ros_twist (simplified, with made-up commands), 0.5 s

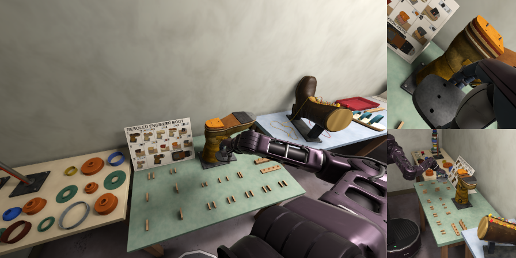R 376 -359 272, -1 0 -100, 95 -30 -1, 62, tips 12 2 105, 20 76 106, 5 78 105, -8 35 47, -18 35 43. Base. Camera 123 -46 752, 66 -38 -65, -50 -87 0

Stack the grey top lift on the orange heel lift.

twist: {linear: {x: 0.141, y: -0.054, z: 0.174}, angular: {x: 0.00, y: -0.01, z: 0.05}}
gripper: {position: 0.048}
thumb: {thumb_x: 0.000, thumb_y: 0.000, thumb_z: 0.000}
index: {index_x: 0.000, index_y: 0.000, index_z: 0.000}
middle: {middle_x: 0.000, middle_y: 0.000, middle_z: 0.000}
ring: {ring_x: 0.000, ring_y: 0.000, ring_z: 0.000}
little: {little_x: 0.000, little_y: 0.000, little_z: 0.000}
cmd_vel: {linear: {x: 0.000, y: 0.000}, angular: {z: 0.000}}
